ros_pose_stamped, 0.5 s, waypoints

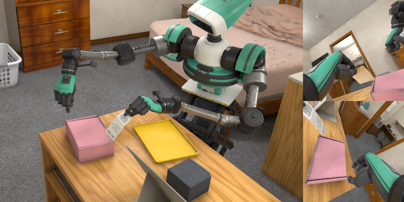R 725 -315 966, 0 0 -100, 86 50 0, 17, tips 15 24 124, 15 70 126, 7 43 74, -10 41 65, -22 39 59. L 658 -59 1001, 79 -39 -47, -48 7 -87, 0, tips 15 -45 123, 16 -53 125, 7 -45 63, -10 -43 56, -22 -42 51. Base. Camera 1579 638 1717, -73 -47 -49, -57 82 7
right_pose: {position: {x: 0.7255, y: -0.3155, z: 0.9656}, orientation: {x: -0.499, y: -0.867, z: 0.001, w: 0.001}}
right_gripper: {position: 0.0170}
right_thumb: {thumb_x: 0.0148, thumb_y: 0.0243, thumb_z: 0.1244}
right_index: {index_x: 0.0152, index_y: 0.0696, index_z: 0.1256}
right_middle: {middle_x: 0.0066, middle_y: 0.0432, middle_z: 0.0743}
right_ring: {ring_x: -0.0095, ring_y: 0.0407, ring_z: 0.0654}
right_little: {little_x: -0.0215, little_y: 0.0393, little_z: 0.0592}
left_pose: {position: {x: 0.6579, y: -0.0593, z: 1.0006}, orientation: {x: -0.505, y: 0.693, z: -0.455, w: 0.238}}
left_gripper: {position: 0.0000}
left_thumb: {thumb_x: 0.0149, thumb_y: -0.0449, thumb_z: 0.1231}
left_index: {index_x: 0.0164, index_y: -0.0535, index_z: 0.1252}
left_middle: {middle_x: 0.0067, middle_y: -0.0449, middle_z: 0.0630}
left_ring: {ring_x: -0.0103, ring_y: -0.0428, ring_z: 0.0556}
left_little: {little_x: -0.0221, little_y: -0.0419, little_z: 0.0506}
base: {forward: 0.0000, left: 0.0000, turn_left: 0.000}

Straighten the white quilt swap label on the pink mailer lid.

right_pose: {position: {x: 0.7256, y: -0.3151, z: 0.9656}, orientation: {x: -0.499, y: -0.867, z: 0.001, w: 0.001}}
right_gripper: {position: 0.0174}
right_thumb: {thumb_x: 0.0146, thumb_y: 0.0246, thumb_z: 0.1244}
right_index: {index_x: 0.0151, index_y: 0.0694, index_z: 0.1256}
right_ring: {ring_x: -0.0095, ring_y: 0.0407, ring_z: 0.0656}
right_little: {little_x: -0.0214, little_y: 0.0393, little_z: 0.0593}
left_pose: {position: {x: 0.6837, y: -0.1780, z: 0.9965}, orientation: {x: -0.495, y: 0.683, z: -0.487, w: 0.228}}
left_thumb: {thumb_x: 0.0197, thumb_y: -0.0707, thumb_z: 0.1093}
left_index: {index_x: 0.0224, index_y: -0.0249, index_z: 0.1090}
left_middle: {middle_x: 0.0067, middle_y: -0.0450, middle_z: 0.0629}
left_ring: {ring_x: -0.0104, ring_y: -0.0431, ring_z: 0.0553}
left_little: {little_x: -0.0216, little_y: -0.0419, little_z: 0.0507}
base: {forward: -0.0002, left: 0.0000, turn_left: 0.000}
